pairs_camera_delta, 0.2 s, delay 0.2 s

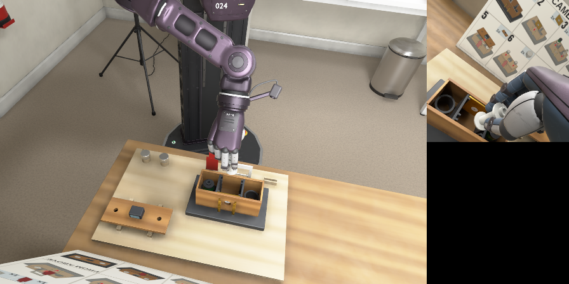R 39 42 657, 2 69 72, -26 70 -67, 6, tips 12 29 105, 20 47 106, 5 48 105, -9 34 50, -18 34 46. Camera 649, 4 -69 -73

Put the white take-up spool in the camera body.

position x=+46 y=+32 z=-5 rotation rx=-0.8 ry=+1.5 rz=-0.8 grip=-6 thumb thumb_x=+1 thumb_y=+8 thumb_z=-2 index index_x=-1 index_y=-4 index_z=-1 middle middle_x=+0 middle_y=-3 middle_z=-1 ring ring_x=+0 ring_y=+1 ring_z=-1 little little_x=+0 little_y=+0 little_z=-1
